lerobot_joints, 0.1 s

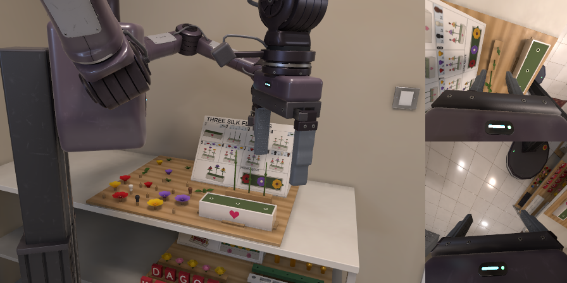R joints 27 138 -18 125 -76 43 111, 290 -439 458, 0 0 -100, 0 100 0, 110. L joints 105 36 -124 76 -68 18 -76, 574 273 237, 0 0 -100, -43 -90 0, 44. Torso joints 835. Base. Camera 75 -857 622, 26 92 -29, 96 -26 3
{"right_j1.pos": 27.3, "right_j2.pos": 137.6, "right_j3.pos": -18.3, "right_j4.pos": 124.7, "right_j5.pos": -76.4, "right_j6.pos": 42.9, "right_j7.pos": 110.5, "right_grip.pos": 100, "left_j1.pos": 105.4, "left_j2.pos": 35.5, "left_j3.pos": -124.3, "left_j4.pos": 75.6, "left_j5.pos": -68.3, "left_j6.pos": 18.2, "left_j7.pos": -75.8, "left_grip.pos": 40, "t1.pos": 834.9, "forward.pos": 0.0, "left.pos": 0.0, "turn_left.pos": 0.0}

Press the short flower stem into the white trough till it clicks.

{"right_j1.pos": 27.3, "right_j2.pos": 137.6, "right_j3.pos": -18.3, "right_j4.pos": 124.7, "right_j5.pos": -76.4, "right_j6.pos": 42.9, "right_j7.pos": 110.5, "right_grip.pos": 100, "left_j1.pos": 102.7, "left_j2.pos": 37.4, "left_j3.pos": -126.0, "left_j4.pos": 77.6, "left_j5.pos": -64.3, "left_j6.pos": 15.6, "left_j7.pos": -81.0, "left_grip.pos": 26, "t1.pos": 835.0, "forward.pos": -0.1, "left.pos": 0.0, "turn_left.pos": 0.0}
